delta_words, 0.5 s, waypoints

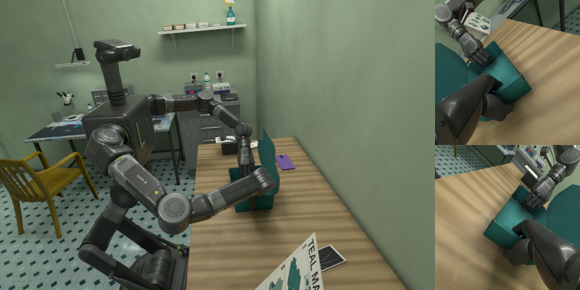R 82 677 797, 0 100 0, -11 0 99, 7, tips 15 39 122, 18 62 124, 4 61 124, -12 61 120, -27 61 109. L 69 678 1027, 0 100 -1, 3 1 100, 7, tips 16 -38 122, 18 -61 125, 4 -60 124, -12 -60 120, -28 -59 109. Base. Camera 1548, -4 44 90, 100 8 0

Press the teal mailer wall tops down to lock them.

R down 1 near 1 ccw 1 open 5t500497500i500502500m500503500r500502500l500503500 L down 1 tipaway 0 open 7t499505500i501497500m500497500r500497501l500494500 B500500500
